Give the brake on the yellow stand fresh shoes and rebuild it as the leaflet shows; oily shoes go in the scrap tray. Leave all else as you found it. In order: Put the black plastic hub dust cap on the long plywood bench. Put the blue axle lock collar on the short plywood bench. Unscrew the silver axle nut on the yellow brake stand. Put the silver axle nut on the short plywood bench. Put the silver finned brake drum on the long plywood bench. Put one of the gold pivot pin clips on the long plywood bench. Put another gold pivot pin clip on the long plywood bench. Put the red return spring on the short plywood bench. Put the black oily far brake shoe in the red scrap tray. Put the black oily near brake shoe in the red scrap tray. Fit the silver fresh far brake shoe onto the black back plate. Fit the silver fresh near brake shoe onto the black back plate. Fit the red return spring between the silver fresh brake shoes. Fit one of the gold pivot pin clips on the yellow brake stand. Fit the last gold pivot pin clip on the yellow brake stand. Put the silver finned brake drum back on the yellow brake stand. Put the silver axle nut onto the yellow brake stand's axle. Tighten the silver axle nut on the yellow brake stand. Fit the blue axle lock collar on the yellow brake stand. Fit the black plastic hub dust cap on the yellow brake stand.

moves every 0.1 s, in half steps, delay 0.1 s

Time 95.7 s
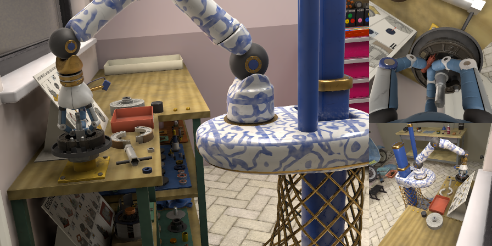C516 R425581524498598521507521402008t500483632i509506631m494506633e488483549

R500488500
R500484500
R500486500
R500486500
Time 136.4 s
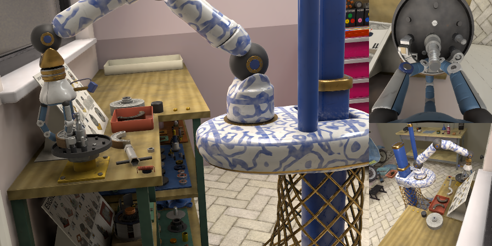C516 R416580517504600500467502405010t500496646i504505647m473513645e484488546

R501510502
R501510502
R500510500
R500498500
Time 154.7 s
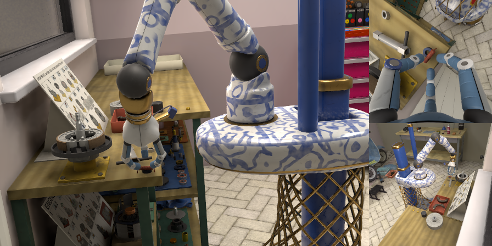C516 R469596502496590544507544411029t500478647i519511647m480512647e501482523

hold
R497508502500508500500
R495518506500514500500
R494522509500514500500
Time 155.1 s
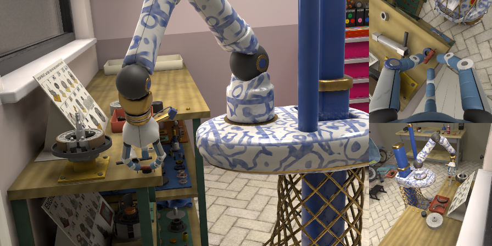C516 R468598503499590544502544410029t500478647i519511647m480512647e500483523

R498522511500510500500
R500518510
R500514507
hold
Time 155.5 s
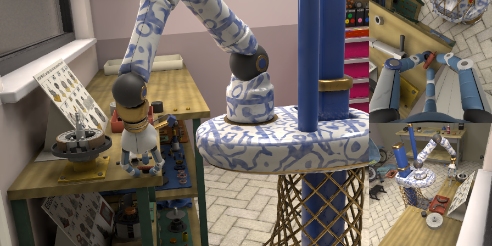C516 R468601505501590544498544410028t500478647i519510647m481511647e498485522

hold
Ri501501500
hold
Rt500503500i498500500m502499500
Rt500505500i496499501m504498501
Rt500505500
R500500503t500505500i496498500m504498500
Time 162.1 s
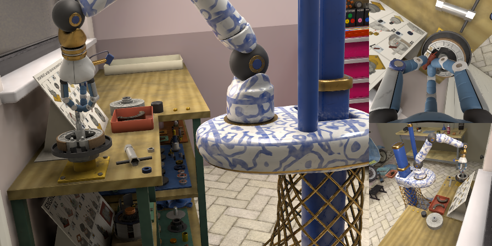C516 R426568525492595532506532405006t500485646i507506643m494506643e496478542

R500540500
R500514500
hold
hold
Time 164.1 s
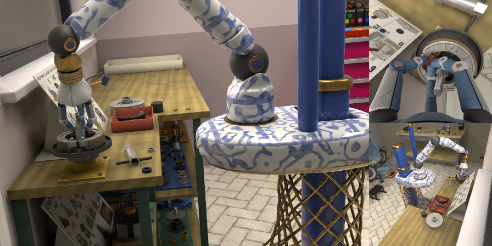C516 R425578525495595530509530405005t500484646i506506643m494506643e491482541

R501504502500506497500
R500506503
R500506500500500500500
R500506500498496501500
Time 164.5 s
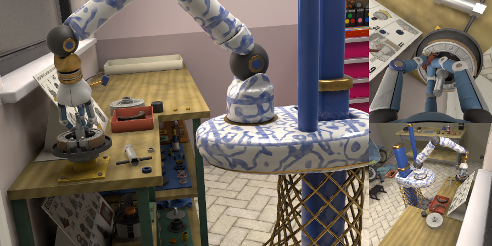C516 R425578525497595531507531405005t500484646i506506643m494506643e491482541

hold
R500506500
hold
hold
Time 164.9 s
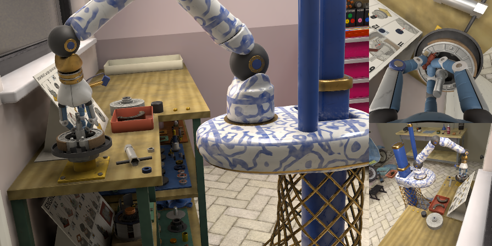C516 R425579525496595530508530405005t500484646i506506643m494506643e491482541

hold
R498500501t500508496i497496498m503496497
Rt500501499i505501502m495501502
Rt500496500i511504503m489504503
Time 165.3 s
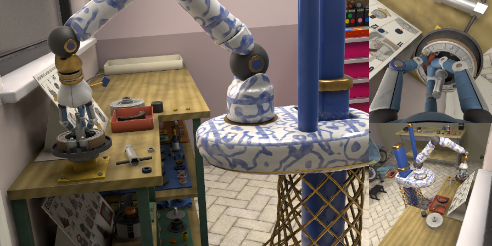C516 R425579525496595530509530405006t500484646i507506643m494506643e491482541

R501498502t500495501i512504504m488504504
R501496502499500498500i511504503m488504503
R500486503486500498500i508502502m492502502
R499478506473500497500i504501502m497501501
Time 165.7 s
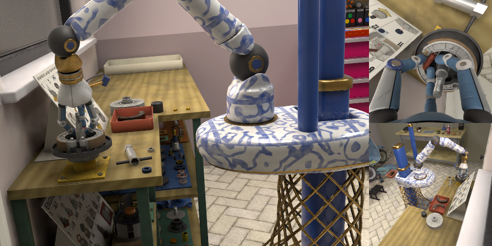C516 R425578525497596529509529405025t500480647i518510646m482510647e491481543

R500472517462500495500i500500501m501500500
R498474524456500494500i498499500
R498484518470500497500i497499499
hold
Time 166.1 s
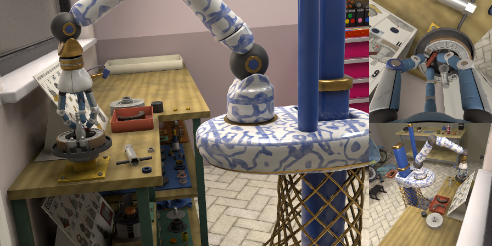C516 R425573528499600502509502400027t500479647i519511648m481511647e495477554

R500498500
hold
hold
hold
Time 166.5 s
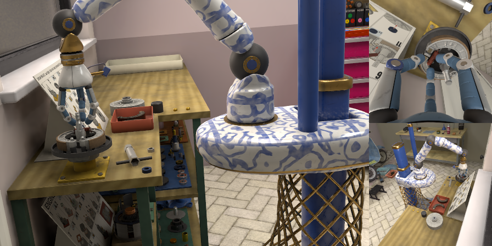C516 R425572528500600500509500400026t500479647i518510647m482511647e495477554

R500502500t500506500i495497500m505497500
hold
R500504500t500502499i498499499m502499499
R502508499t500507497i492495496m508495496
R500512500t500501500i499500500m501499500
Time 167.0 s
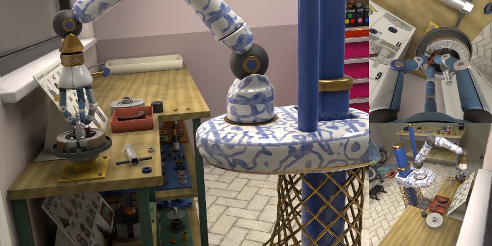C516 R425573528500600500509500400017t500484647i514508646m486508646e494477554

R500514500
R500514500t500498501
R500514500
R500518500
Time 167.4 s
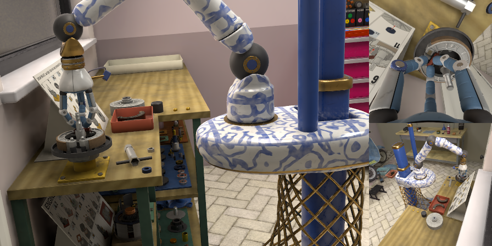C516 R425575527500600500509500400012t500485647i511507645m488507646e493478554

R500518503m498501501
Ri502501502
R500516503i503502502m497502502
Ri503502503m497502503
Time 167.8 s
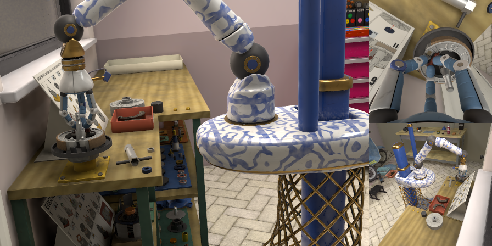C516 R425576527499600500509500400012t500485646i512507645m489507645e493478554

Rm496502503
Ri504502503
Ri505502503m495501503
R500504503
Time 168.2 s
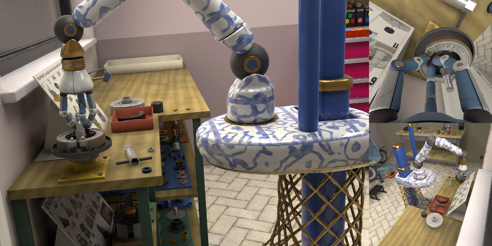C516 R425576527499600500509500400012t500485646i511507645m489508645e493478554

R500496503i506502504m494501504
R501488502
R500480500
R500476500i499499499m501500499
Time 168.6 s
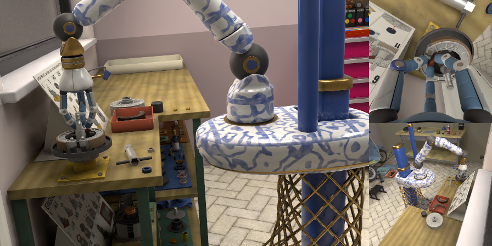C516 R425573528500600500509500400019t500485646i516509649m483508649e494478554

R500478500i497499498m503499498
R500486500m503499498
hold
hold
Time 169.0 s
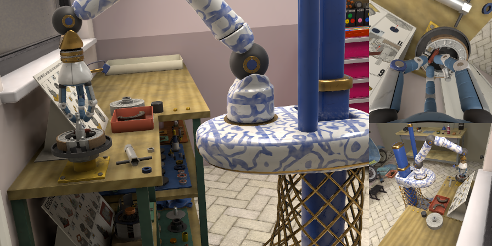C516 R425570528500600500509500400015t500485646i514508647m486507647e495477554

hold
Rt500497502i502501501m498502501
Rt500481506i516509505m484510505
Rt500459506i537521505m463522505
Rt500445500i550529500m450529500
Rt500452495i543525495m457525495
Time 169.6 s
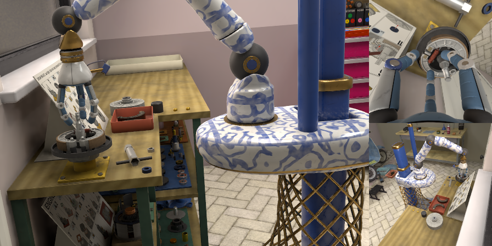C516 R425570528500600500509500400088t500447653i545526653m455526653e495477554

Rt500471493
hold
Rt500496498m496502498
hold
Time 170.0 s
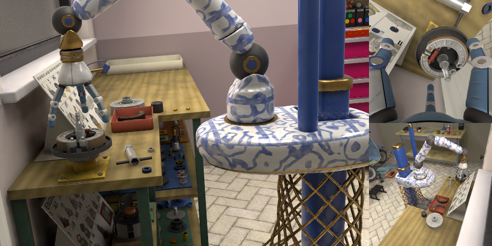C516 R425570528500600500509500400142t500418647i570541647m430541647e495477554

hold
hold
R509488516t500507500i497498499m504498499
R519478536t500513501i492495500m509495500
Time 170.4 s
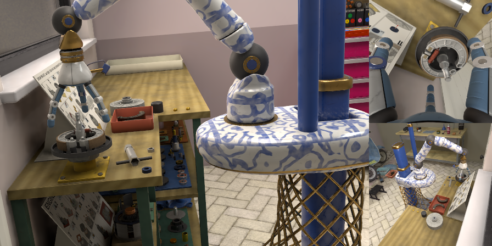C516 R425569529500600500509500400142t500419647i570540647m430540647e496476555

R534482564t500512500i491495500m510494500
R542496586t500509500i491495500m510494500
R550504600t500506500i491495500m510494500
R553508605t500505500i491495500m509494500
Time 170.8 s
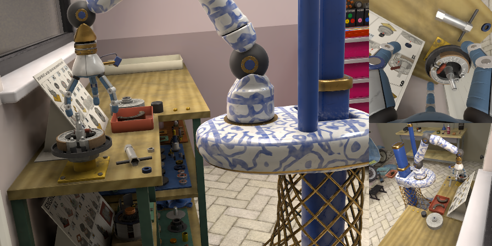C516 R434568546499600500509500400117t500433647i558534647m443533647e507470560

R553512605t500505500i491495500m510494500
R552514603t500506500i491495500m510494500
R554516602t500507500i491495500m510495500
R554516602t500508500i491495500m510495500
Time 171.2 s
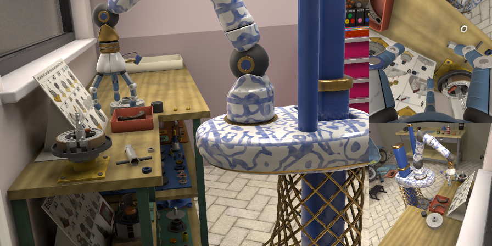C516 R446571568499600500509500400095t500440647i548528647m455526647e516467565

R551518601t500508500i491495500m510494496
R551518601t500508500i490494496m510494492
R552520603500500497500t500508499i490494491m510494488
R554520602t500508499i490494488m510494489
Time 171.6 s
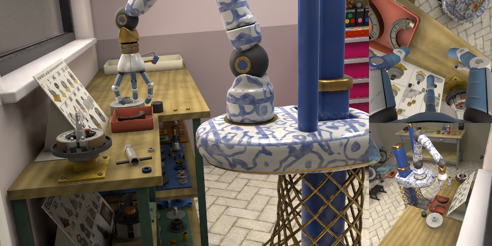C516 R457575591500600500509500400069t500450647i535520643m468519639e520466569

R552522603t500511494i490494489m510494493
R554522602t500512490i490494493m510495497
R552524603t500512488i491495497m505497499
R551524601t500511491i495497499m505497500
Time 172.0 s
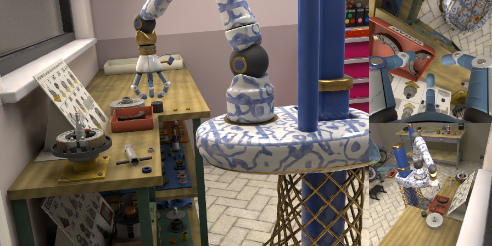C516 R469580613500600499509499400042t500465637i523513633m479512633e521467576

R551526601t500509495i495497500
R551526601t500507498
R554528602t500505500
R553528600t500504500
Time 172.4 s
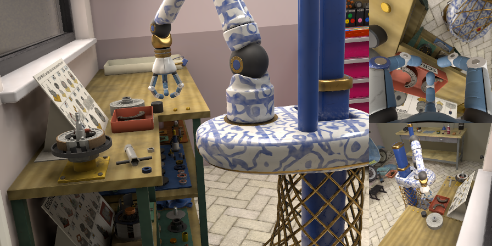C516 R480586635500600499509499400030t500475632i519511633m481511633e520471587

R550530600t500504500i499500499m501500499
R550532600i500500499m500500499
R546536590i501500500m500500499
R539538578i500500501m500500501
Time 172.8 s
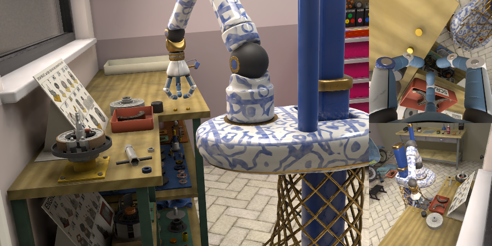C516 R491593656500600499509499400027t500478632i518511632m482511632e520478601

R526540553m500500501
R513538525
R503524508
hold
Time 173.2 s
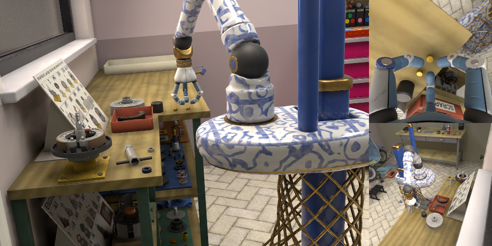C516 R495601663500600500509500400027t500479632i518511633m482511633e520483609

R500500500
hold
R500502500
R500518500
R500532500e502516520
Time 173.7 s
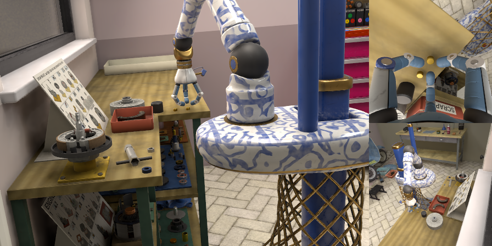C516 R495602663500600500509500400026t500479632i518511633m482511633e519484609

R501524502
hold
hold
hold
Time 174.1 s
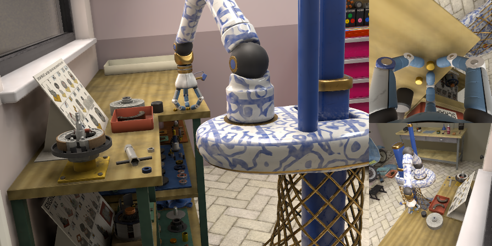C516 R495605664500600500509500400026t500479632i518511633m482511633e520485611

Rt500503500i497498500m503498500
Rt500505500i495497500m505497500
hold
Rt500504500i495497499m505497499
Rt500504500i495497499m505497499
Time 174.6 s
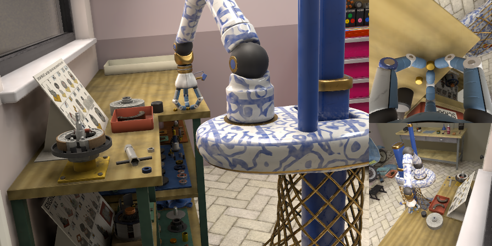C516 R495605664500600500509500400017t500483632i514508633m486508633e520485611

Rt500504500i495497500m504497500
Rt500499500i499500500m501500500
Rt500502497i495497496m504498496
hold
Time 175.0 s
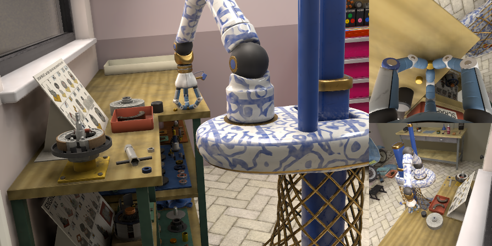C516 R495605664500600500509500400013t500485633i512507634m488507633e520485611

Rt500504498i495497497m505497497
hold
Rt500505499i495497498m505497498
Rt500505498i495496497m506496497
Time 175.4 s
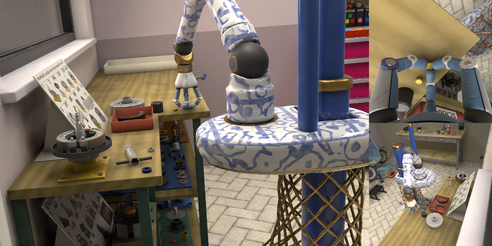C516 R495605664500600500509500400011t500485632i510506632m489507632e520485611

R499498498t500506497i494496496m507495496
R495478489i493495495m507495495
R490452475500504500500t500507495i492495494m508494494
R476440446500508500500
R462442417500510500500t500508495i491494493m509494493
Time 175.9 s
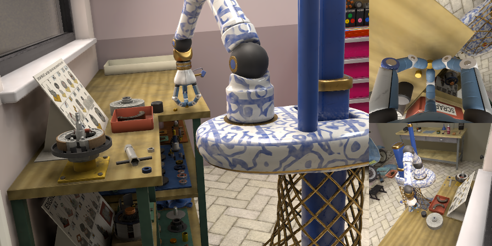C516 R493598660500600501507501400011t500485633i510506633m489507633e521479604

R453444398497512500500m510493492
R451448392497512500500t500509494i490493492
R449452389500514500500i489493491m511492491
R449454389500516500500t500510493i489492491
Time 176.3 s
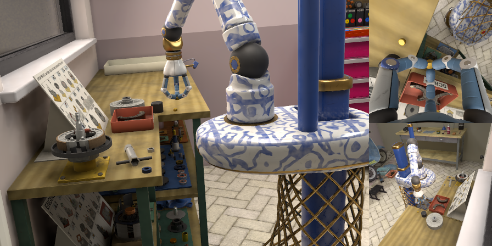C516 R483587638500600501498501400011t500485633i510506632m489507633e521470587

R448454387497516500500t500511493i488492490m512491490
R448458387497518500500
R448460387497518500500t500512492i487491489m514491489
R447460385498518501500t500512491i486491488m514490488
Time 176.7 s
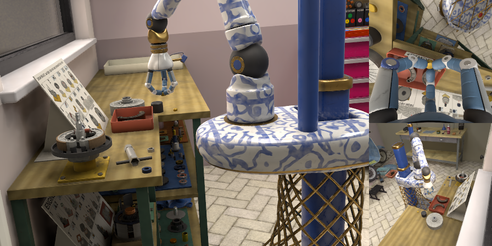C516 R472577614500600501485501401010t500485633i510506632m489506633e524465573

R446462384498518501500
R447464383497518500500t500513490i485490487m515489486
R447466385497520500500
R446466384498520501500t500514489i484489486m516489485
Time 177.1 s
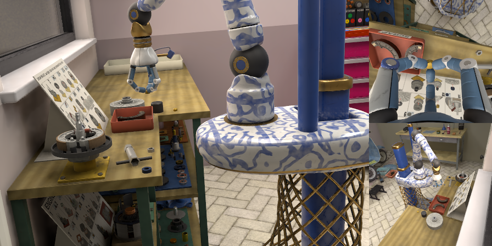C516 R461569589500600501472501404010t500485633i510506632m489506633e526464565

R447470383498518501500t500515489m517488484
R446472384498518501500i483489485
R444474382497518500500t500516488i482488484m518488483
R446476381497518500500
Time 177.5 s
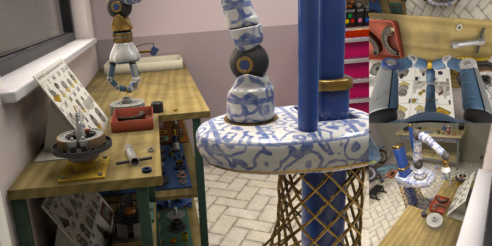C516 R450563564500600501459501409010t500485633i510506633m489506633e522465562

R446480381498518501500t500517487i481488483m519487482
R446484384498518501500i481487482m520487481
R445490379498516501500t500518486i480487481m520486480
R446498381498516501500
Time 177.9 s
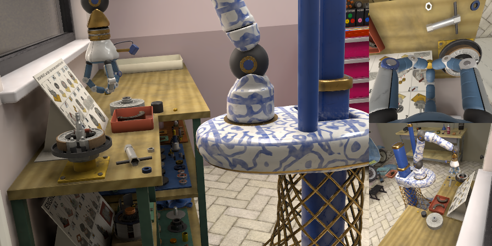C516 R438558539501600501447501415010t500485633i510506633m489506633e510469557

R446508381498514501500t500519485i479486480m521486479
R447522385500514503500t500519484i479486479m522485478
R455548404500512503500t500520484i478486478m522485477
R466568426498510501500
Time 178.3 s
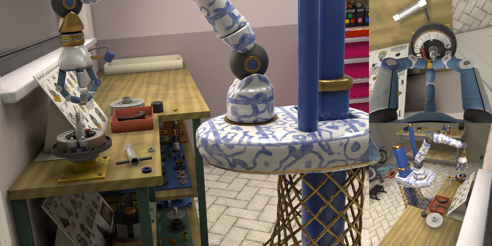C516 R427561514501600501438501422010t500485633i510506633m489506633e494478548

R480570458498506501500
R491558487
R500534500
R501512502498500501500
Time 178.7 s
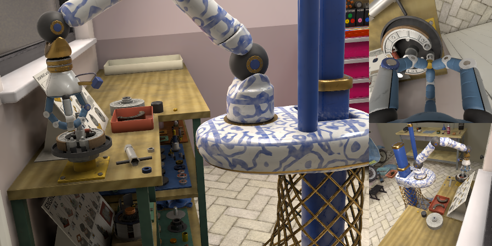C516 R423575506501600501435501424010t500485633i510506633m489506633e488483544

hold
hold
hold
R499502498
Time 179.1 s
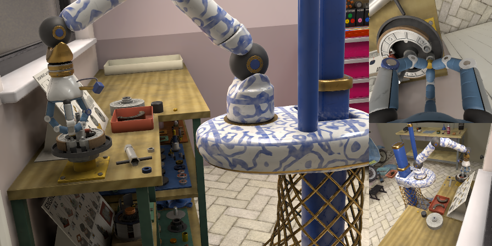C516 R423576506500600500435500424010t500485633i510506633m489506633e488483545

R498506497
R499508498
R500508500t500520482i478485477m522484476
R500508500
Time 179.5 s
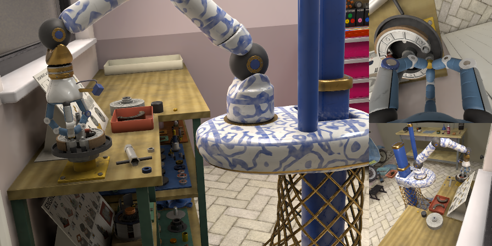C516 R423577506500600500435500424010t500485633i510506633m489506633e488484544

R500508500
R500508500
R500510500
R500510500
